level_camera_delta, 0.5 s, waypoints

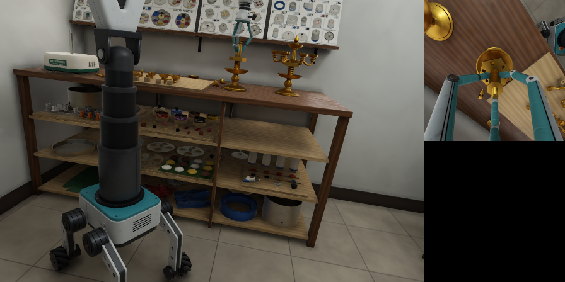R 151 -3 1570, -1 100 0, -99 -1 -14, 22, tips 0 -18 198, 16 9 200, -14 10 199. Base. Camera 1016, 3 33 94, 100 -10 0

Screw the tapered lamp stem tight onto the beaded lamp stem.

R500499500499649500485t500520493i468484486m528486487 B500500500
